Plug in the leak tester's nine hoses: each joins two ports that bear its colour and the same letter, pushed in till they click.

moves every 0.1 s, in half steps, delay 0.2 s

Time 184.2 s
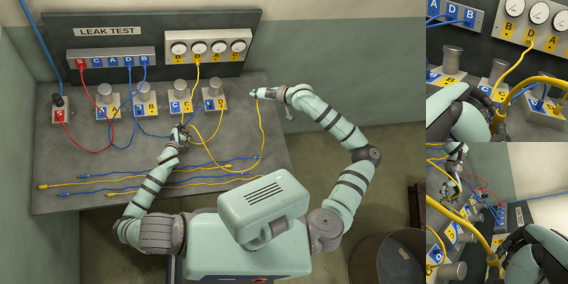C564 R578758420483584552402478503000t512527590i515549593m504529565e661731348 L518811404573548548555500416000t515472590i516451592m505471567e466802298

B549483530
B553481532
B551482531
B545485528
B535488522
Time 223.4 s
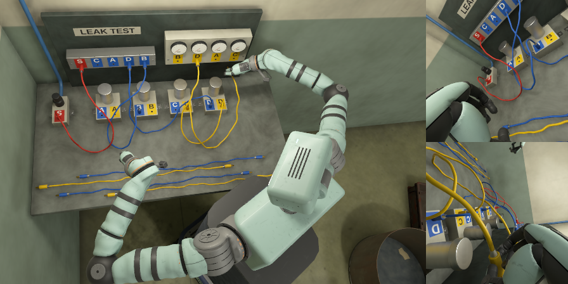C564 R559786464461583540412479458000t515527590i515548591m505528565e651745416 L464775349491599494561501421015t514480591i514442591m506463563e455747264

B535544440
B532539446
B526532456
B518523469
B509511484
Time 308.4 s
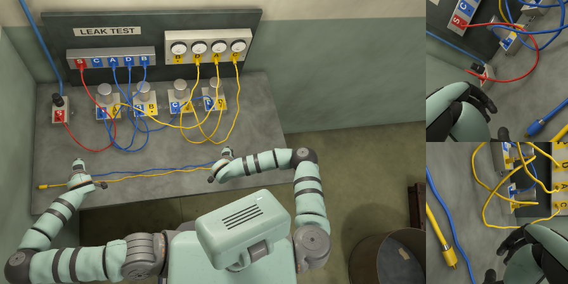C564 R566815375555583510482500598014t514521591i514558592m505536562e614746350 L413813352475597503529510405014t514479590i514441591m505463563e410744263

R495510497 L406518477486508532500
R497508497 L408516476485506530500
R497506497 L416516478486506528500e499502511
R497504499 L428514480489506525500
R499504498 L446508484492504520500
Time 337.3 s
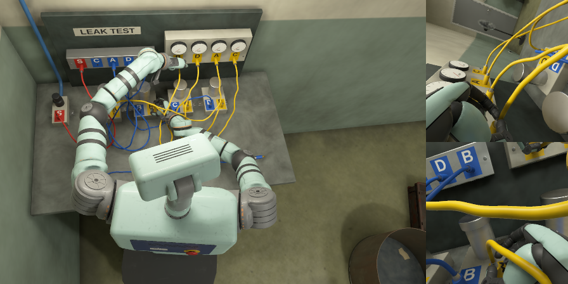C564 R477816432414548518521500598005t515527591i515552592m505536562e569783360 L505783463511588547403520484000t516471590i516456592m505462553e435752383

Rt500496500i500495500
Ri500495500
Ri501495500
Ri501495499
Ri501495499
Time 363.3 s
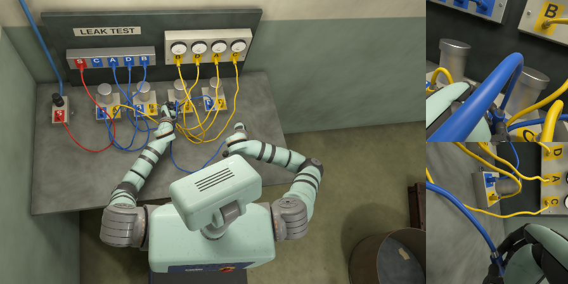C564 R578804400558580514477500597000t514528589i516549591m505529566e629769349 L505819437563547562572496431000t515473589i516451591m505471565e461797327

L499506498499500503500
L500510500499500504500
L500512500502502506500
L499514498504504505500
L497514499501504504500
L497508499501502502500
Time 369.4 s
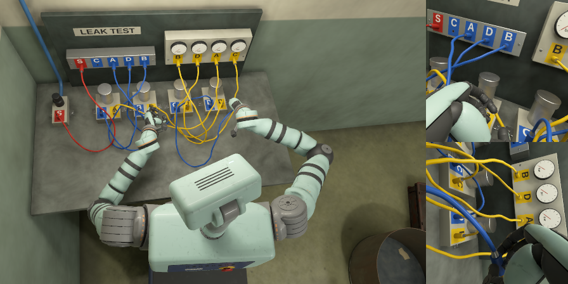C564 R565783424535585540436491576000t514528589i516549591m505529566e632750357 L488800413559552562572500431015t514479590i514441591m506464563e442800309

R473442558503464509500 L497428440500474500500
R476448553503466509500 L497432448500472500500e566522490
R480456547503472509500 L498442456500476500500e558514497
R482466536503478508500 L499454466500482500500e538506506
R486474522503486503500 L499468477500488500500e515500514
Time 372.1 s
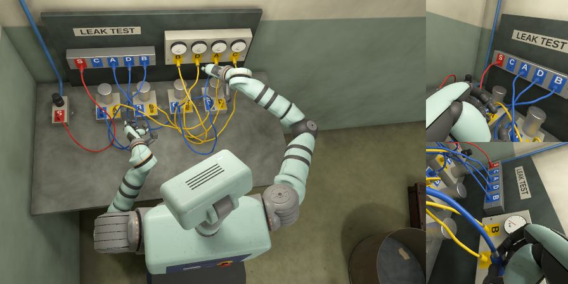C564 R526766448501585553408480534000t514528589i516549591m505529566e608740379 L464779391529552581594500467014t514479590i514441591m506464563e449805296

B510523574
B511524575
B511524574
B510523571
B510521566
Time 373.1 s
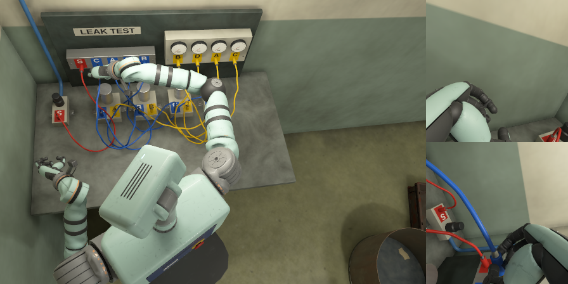C564 R428766432477585548403481488000t514528589i516549591m505529566e536740408 L398779353489551585599499513014t514479590i514441591m506464563e430805263

hold
hold
hold
R499498498500498500500
hold
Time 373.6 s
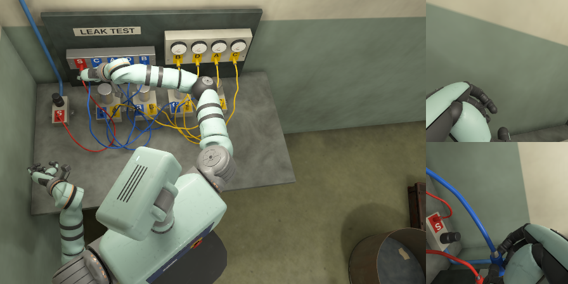C564 R422766430475585547403480484000t514528589i516549591m505529566e527740409 L396779349486551585599500517014t514479590i514441591m506464563e429805260

R499496496
hold
hold
hold
R499506509
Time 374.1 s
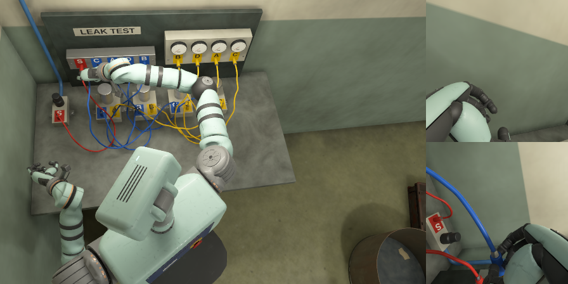C564 R422766429475585546403480484000t514528589i516549591m505529566e527740409 L395779349486551585599500517014t514479590i514441591m506464563e429805260

R496516520
R492526532501502502500
R488532540
R489534544501504502500
R491532541
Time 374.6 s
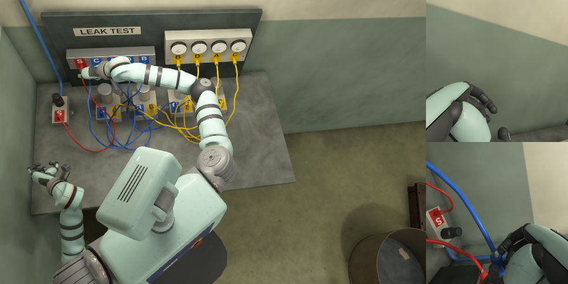C564 R420772437475585547403480484000t514528589i516549591m505529566e525743408 L395779349486551585599500517014t514479590i514441591m506464563e429805260

R494526534501502502500
R497516522
R499506509
hold
R501496497
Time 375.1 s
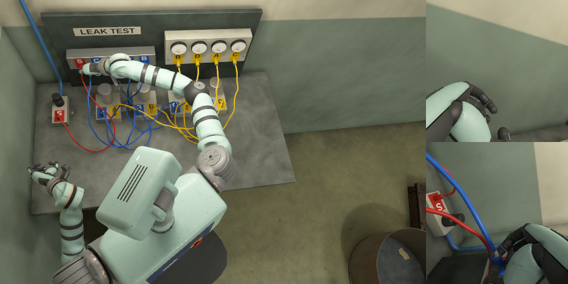C564 R418779445475585547403479486000t514528589i516549591m505529566e521746407 L395779349486551585599500517014t514479590i514441591m506464563e429805260

hold
R504498499
R511506502501502502500
R521514506
R525518511501502502500
R525518517
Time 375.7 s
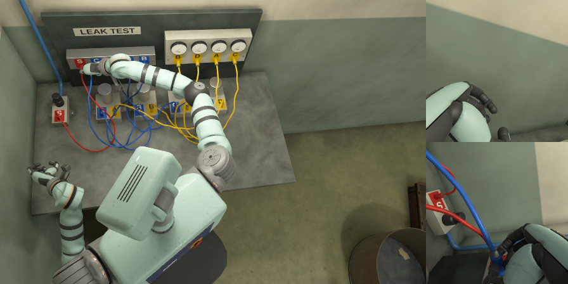C564 R420780446475584548403478487000t514528589i516549591m505529566e523747407 L395779349486551585599500517014t514479590i514441591m506464563e429805260

R515510518
R505502515502502499500
R498498513
R497496510500500500500
R499496504
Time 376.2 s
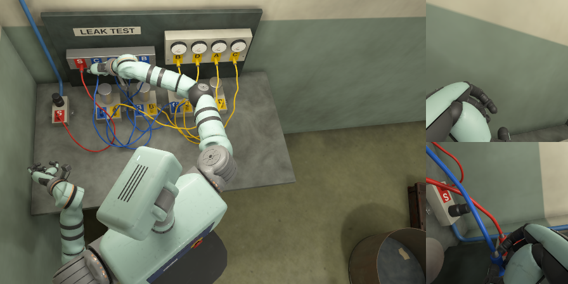C564 R423784451475584549403478488000t514528589i516549591m505529566e524749407 L395779349486551585599500517014t514479590i514441591m506464563e429805260

hold
R503496501
hold
hold
R501496504498500501500
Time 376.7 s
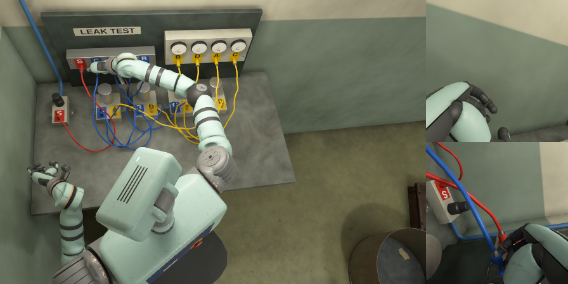C564 R423784452475584548403478488000t515528589i516549591m505529566e524749407 L395779349486551585599500517014t514479590i514441591m506464563e429805260

R501496508496500501500
R502498512499496498500
R503500516503494495500
R502500512501496496500
hold
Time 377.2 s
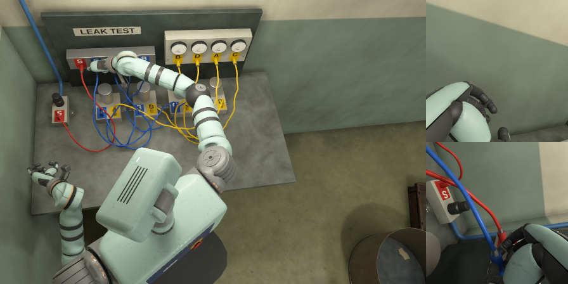C564 R423784453475584547403479486000t515528589i516549591m505529566e523748407 L395779349486551585599500517014t514479590i514441591m506464563e429805260

Rm500499503
Rm500498505
R504498505t501511495i502488493m500499502
R504498501496498499500t500504498i501495498m500501500
R504496494494498500500t500500499i501500500m500502498
R506494487t500499500i501501500
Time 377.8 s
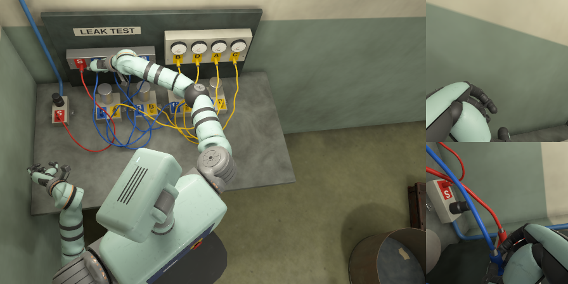C564 R423784453475585547403480485000t516528589i515549591m505527567e521748407 L395779349486551585599500517014t514479590i514441591m506464563e428805260

R507494477t500498500i500501499
R506494468t500497500i499501499
R505492471t500497500i499502499
R504494480
Rt500500501i500503500m500503499
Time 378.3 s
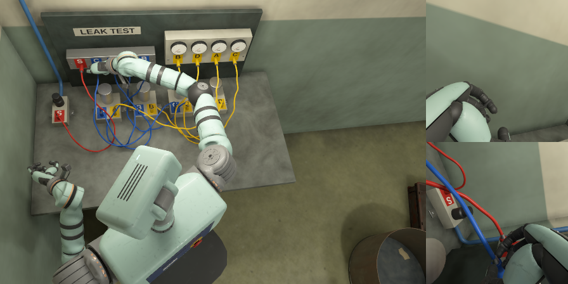C564 R424783448475586545403479485003t515525589i516552591m505529565e525748408 L395779349486551585599500517014t514479590i514441591m506464563e429805260

Rt499500501i499502500m500504500
Rm500505498
Rm500505498
Rt500500501
R499494498
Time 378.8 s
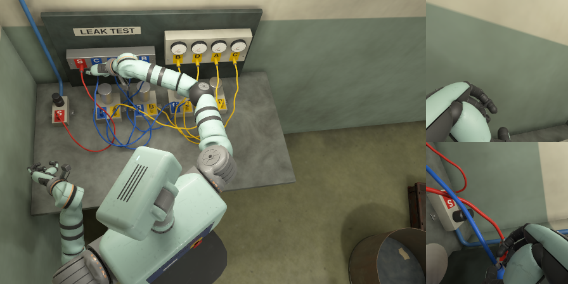C564 R424783447475586544403480484008t515524590i515555591m505534564e526748408 L395779349486552585599500517014t514479590i514441591m506464563e429805260

R499494498
hold
hold
R499496496499498498500t500505500i501496501
R499496496497498499500
Ri501495500
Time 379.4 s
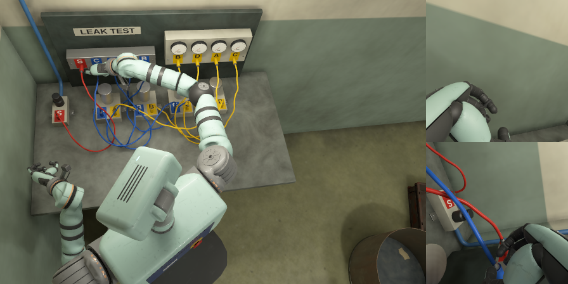C564 R424783447475586544403480484009t515524591i514555591m505536562e525747408 L395779349486551585599500517014t514479590i514441591m506464563e429805260

R501498496i500494500
Ri500494500
Rt500501500i500495500
Rt500503500i501494499
Rt500499499i500499499
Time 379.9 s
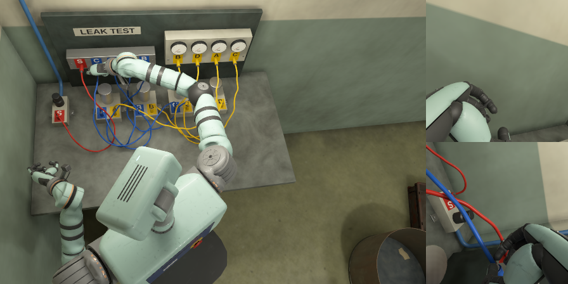C564 R424783447475587543403480484000t515529591i515547592m505536563e525747408 L395779349486551585599500517014t514479590i514441591m506464563e429805260

Rt500504498i501495497m500500499
Rt501508496i502491495m501500497
Rt501511495i502489494
Rm500500497
R501496497m500500497
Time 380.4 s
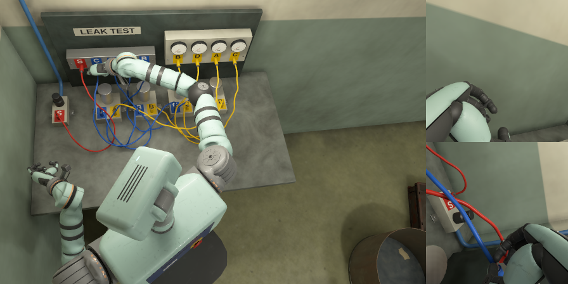C564 R424783447475587543403480484000t515529590i518545592m505536561e525747408 L395779349486551585599500517014t514479590i514441591m506464563e429805260

R500494500t501513493i501488492
R499492504t502514492i502487491m500500497
R501492510
R502498518m500500497
R502502525
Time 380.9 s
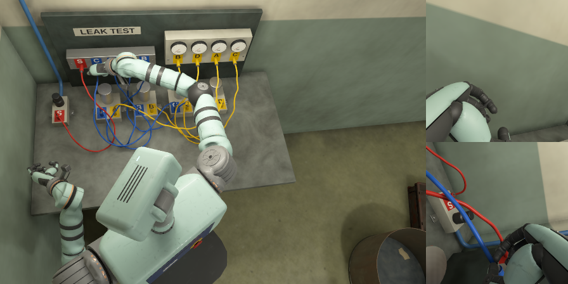C564 R423783447475587543403480484000t515530591i516544592m505536556e524747407 L395779349486551585599500517014t514479590i514441591m506464563e429805260

R504502530
R505504534m500501499
R505506534
R504504530
hold
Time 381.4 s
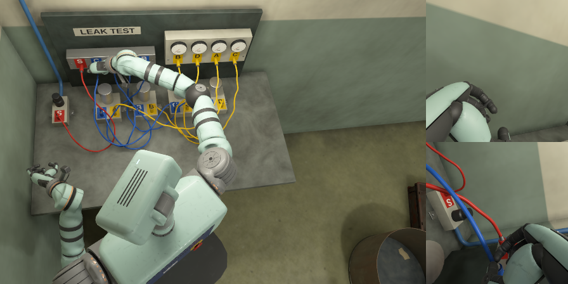C564 R423783450475587543403480483000t516530589i516544592m505536554e522748407 L395779348486551585599500517014t514479590i514441591m506464563e428805260

R503500520
R503498509
R503494503
R501492497
R501492497
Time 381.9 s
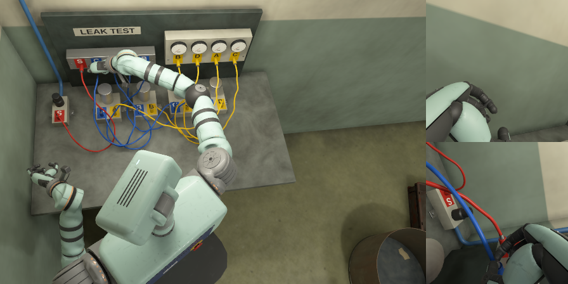C564 R423783450475586544403480483000t517530589i516545592m505537554e523747407 L395779349486551585599500517014t514479590i514441591m506464563e428805260

R502494499500500500500
hold
hold
R502494499m500501499
R501492497t499510495i502491493m500500501
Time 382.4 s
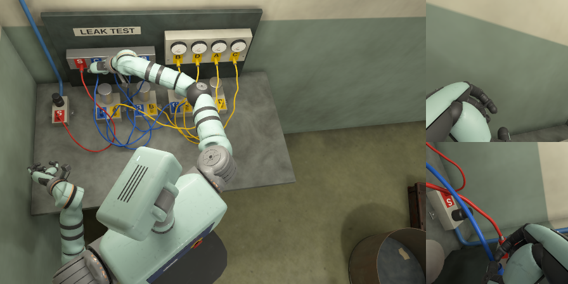C564 R423783449475587543403480483000t517530590i516545592m505537554e523747407 L395779349486551585599500517014t514479590i514441591m506464563e429805260

R505480490t498500500i500502498m500500502e508482506
R510468480t498493501i499512499m500498506e517480507
R514456459t498490501i498513499m500499507e528480507
R520456440m500499506
R528460427t499496500i499504500m500501504
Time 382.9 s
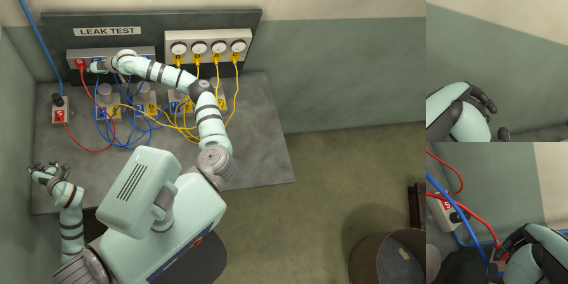C564 R425778445475586543403480484008t515525591i515554591m505536558e528743409 L395779350486551585599500517014t514479590i514441591m506464563e429805260

R534466421
R544468419
R551468419
R555466418
R557466417
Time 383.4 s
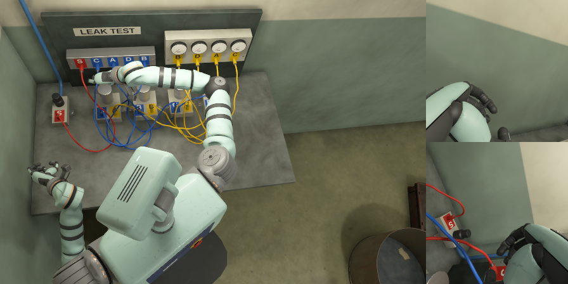C564 R434769427475586544403480484014t514521591i514558591m505537562e539740410 L395779349486551585599500517014t514479590i514441591m506464563e429805260

R557468417
R553468421
R548470429
R543474439
R531480454
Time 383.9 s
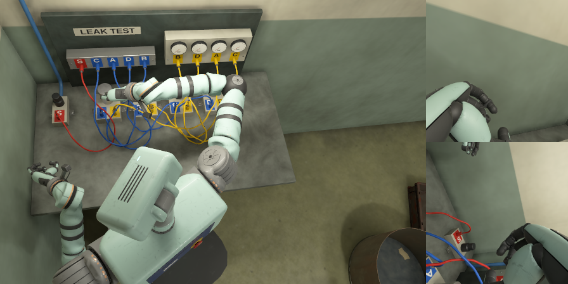C564 R450760404474586544403480484014t514521591i514558591m505537562e554732408 L395779349486551585599500517014t514479590i514441591m506464563e429805260

R521486468
R511492482
hold
hold
hold
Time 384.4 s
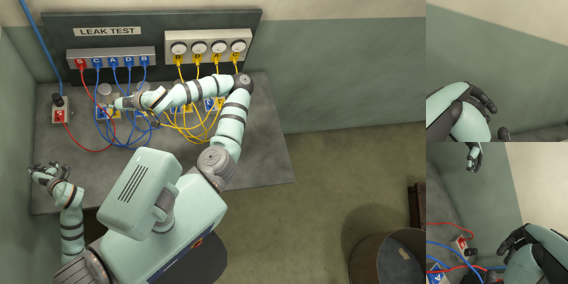C564 R455757397475587543403480484014t514521591i514558591m505537562e557729408 L395779349486551585599500517014t514479590i514441591m506464563e428805260

hold
hold
hold
hold
hold
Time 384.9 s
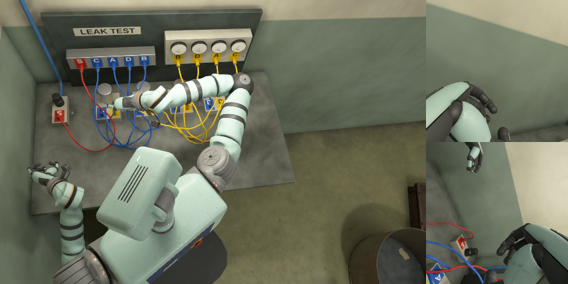C564 R455757397475587543403480484014t514521591i514558591m505537562e557729408 L395779349486551585599500517014t514479590i514441591m506464563e429805260

hold
hold
hold
hold
hold
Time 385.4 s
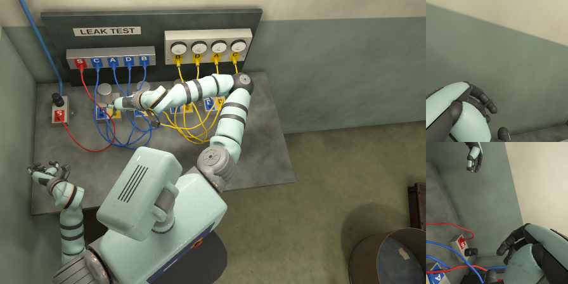C564 R455757397475587543403480484014t514521591i514558591m505537562e557729408 L395779349486551585599500517014t514479590i514441591m506464563e429805260

done
